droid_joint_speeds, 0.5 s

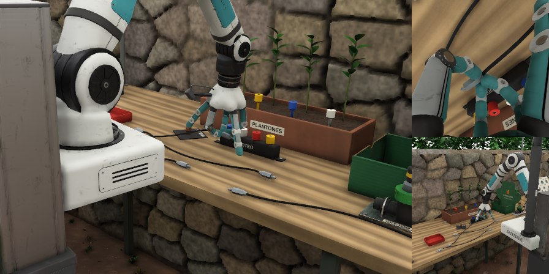R joints -11 26 114 11 37 1, 538 124 63, 3 13 -99, 100 2 3, 6, tips 0 -11 131, 98 -32 141, 5 7 131, -6 12 131, -96 -31 143. Torso joints 691. Base. Camera -327 -732 476, 65 69 -33, 74 -67 4

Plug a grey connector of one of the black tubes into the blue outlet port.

[0.34, 0.27, -0.45, 1.31, 0.72, -0.96, 1.00, 0.000, 0.000, 0.000, -0.004, 0.001, 0.001, 0.000, 0.000, 0.000, 0.000, 0.000, 0.000, 0.000, 0.000, 0.000, 0.000, 0.000, 0.000, 0.000]
